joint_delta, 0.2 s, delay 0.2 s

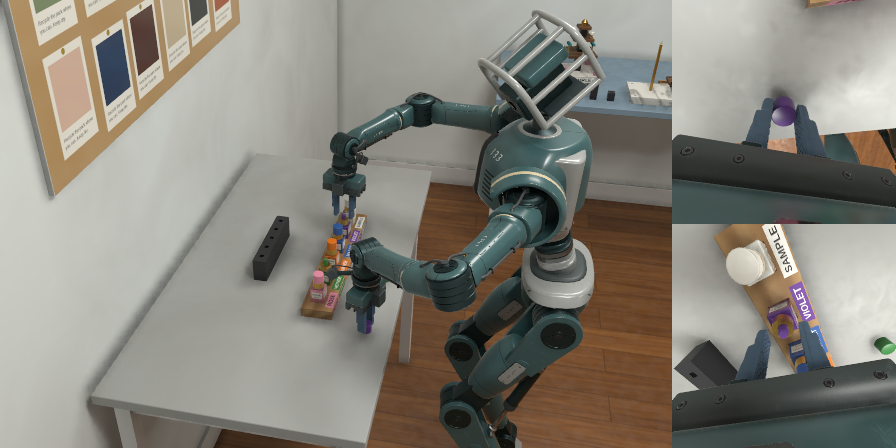R joints 86 21 -90 79 -94 88 161, 519 -71 103, 0 1 -100, -98 21 0, 35. L joints 86 68 -106 116 -100 73 -151, 383 306 32, -1 -1 -100, -34 -94 1, 26. Torso joints 391. Base. Camera 141 1683 1208, 19 -82 -54, -98 -22 0

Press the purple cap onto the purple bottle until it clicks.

R529620518655528541534500 L550367529478558555597474
